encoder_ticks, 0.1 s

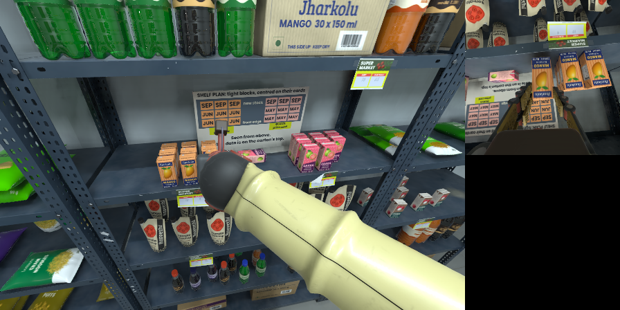R joints -32 -42 34 101 -49 38 -119, 513 148 103, 90 1 -44, 2 100 6, 45. Torso joints 34. Base. Head -10 32. Camera 60 176 397, 83 -15 -53, -17 -98 0
1687,1566,2439,3198,1488,2477,695,45,34,0,0,2048,1934,2412

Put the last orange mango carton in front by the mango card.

1679,1572,2442,3195,1471,2481,695,36,34,0,0,2048,1934,2414
